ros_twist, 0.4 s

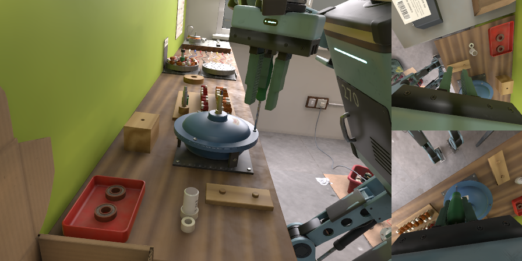R 340 -35 209, -1 1 -100, 31 95 0, 27. L 398 268 258, 1 -1 -100, 87 -50 1, 22. Base. Camera 484 689 387, 1 -91 -42, -99 -5 9

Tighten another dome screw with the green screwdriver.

right_twist: {linear: {x: -0.005, y: -0.002, z: 0.000}, angular: {x: 0.00, y: 0.00, z: -2.12}}
right_gripper: {position: 0.000}
left_twist: {linear: {x: 0.000, y: 0.000, z: 0.000}, angular: {x: 0.00, y: 0.00, z: 0.00}}
left_gripper: {position: 0.022}
cmd_vel: {linear: {x: 0.000, y: 0.000}, angular: {z: 0.000}}
